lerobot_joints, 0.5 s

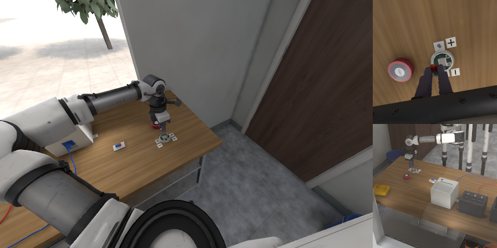R joints -60 111 87 115 -109 -82 -163, 681 -4 61, 4 -1 -100, -95 -31 -4, 13. Torso joints 551. Base. Camera 249 -19 496, 69 -17 -70, -23 -97 0
{"j1.pos": -59.9, "j2.pos": 111.1, "j3.pos": 87.2, "j4.pos": 115.4, "j5.pos": -108.6, "j6.pos": -81.9, "j7.pos": -163.3, "grip.pos": 12, "t1.pos": 551.4, "forward.pos": 0.0, "left.pos": 0.0, "turn_left.pos": 0.0}

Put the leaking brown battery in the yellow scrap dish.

{"j1.pos": -54.8, "j2.pos": 107.8, "j3.pos": 88.0, "j4.pos": 105.5, "j5.pos": -90.4, "j6.pos": -73.9, "j7.pos": -161.6, "grip.pos": 0, "t1.pos": 552.0, "forward.pos": -0.2, "left.pos": 0.0, "turn_left.pos": 0.0}
